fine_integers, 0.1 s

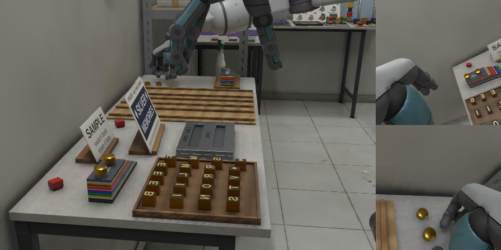R 885 -489 27, 2 1 -100, 79 -61 1, 21, tips 24 30 133, 25 87 135, 9 54 93. L 580 468 291, 0 0 -100, -98 -20 0, 119, tips 22 14 152, 30 -130 154, 6 -130 154. Base. Camera 545 1114 415, 14 -93 -34, -99 -15 0
88462,-48867,2704,28183,13851,265,2056,2397,2970,13323,2520,8700,13534,882,5433,9296,57983,46840,29148,24280,-19867,1,11900,2156,1354,15194,2991,-12965,15358,581,-13018,15446,0,0,0

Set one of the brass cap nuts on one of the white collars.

88887,-48792,2552,28177,13861,264,2035,2400,2945,13325,2544,8721,13531,883,5435,9309,57992,46822,29132,24294,-19863,21,11900,2156,1352,15195,2991,-12965,15358,581,-13018,15446,12,-12,0
